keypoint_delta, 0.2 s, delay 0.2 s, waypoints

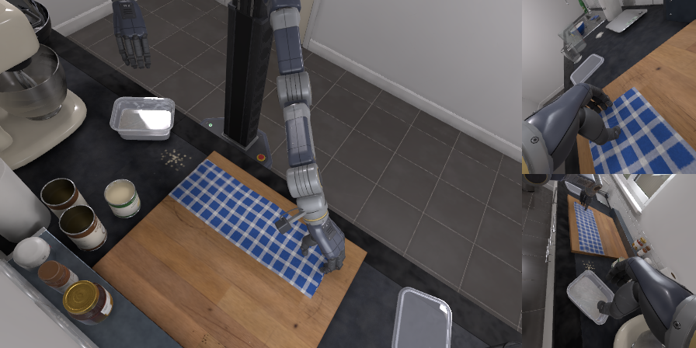R -249 621 759, 3 100 -9, 34 -10 -94, 46, tips 15 17 124, 21 78 125, 4 77 125, -12 78 122, -28 80 109. L 233 799 273, -5 99 -10, -75 3 66, 44, tips 15 -18 124, 21 -76 125, 4 -77 126, -13 -76 122, -27 -78 110. Camera 1754, 10 83 54, 99 -12 0

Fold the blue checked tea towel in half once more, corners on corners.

R500501499498500505501499496t500500500i500500500m500500500r500500500l500500500 L501510498501500497494500503t500500500i500500500m500501500r500500500l500500500
